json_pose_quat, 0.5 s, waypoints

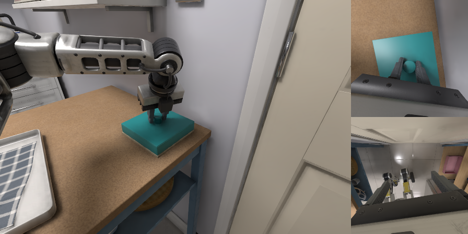R 353 -237 182, 0 0 -100, -2 -100 0, 110. L 488 298 55, 23 32 -92, 81 -59 0, 31. Base. Head 28 31. Camera 118 41 327, 76 40 -52, 47 -88 0
{"right": {"position": [0.353, -0.237, 0.182], "rotation": [0.001, -1.000, 0.011, -0.001], "gripper": 0.110}, "left": {"position": [0.488, 0.298, 0.055], "rotation": [0.092, -0.873, -0.444, -0.180], "gripper": 0.031}, "base": [0.000, 0.000, 0.000], "head": [0.485, 0.548]}

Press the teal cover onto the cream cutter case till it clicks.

{"right": {"position": [0.354, -0.236, 0.182], "rotation": [0.000, -1.000, 0.011, 0.000]}, "left": {"position": [0.486, 0.296, 0.047], "rotation": [0.091, -0.874, -0.443, -0.176], "gripper": 0.048}}
